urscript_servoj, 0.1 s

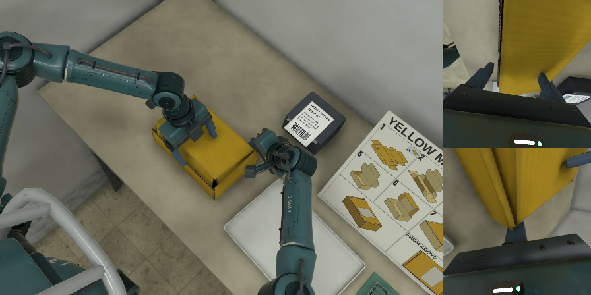R joints 70 4 -81 40 -73 51 25, 618 69 52, 13 66 -74, 2 74 67, 0. L joints 96 43 -111 96 103 -57 135, 494 150 106, 6 -31 -95, 100 -4 8, 93. Torso joints 444. Base. Camera 193 -181 1072, 32 27 -91, 69 -72 3
servoj([1.2205, 0.0621, -1.4130, 0.6960, -1.2765, 0.8935, 0.4307]) # right
rq_move(255) # right
servoj([1.6820, 0.7528, -1.9329, 1.6767, 1.7942, -1.0014, 2.3521]) # left
rq_move(38) # left
set_torso([0.444])
set_base([0.000, 0.000, 0.0000])

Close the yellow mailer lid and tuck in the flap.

servoj([1.2207, 0.0634, -1.4132, 0.6987, -1.2767, 0.8931, 0.4322]) # right
servoj([1.6525, 0.7361, -1.9339, 1.6485, 1.8304, -1.0260, 2.3348]) # left
rq_move(27) # left
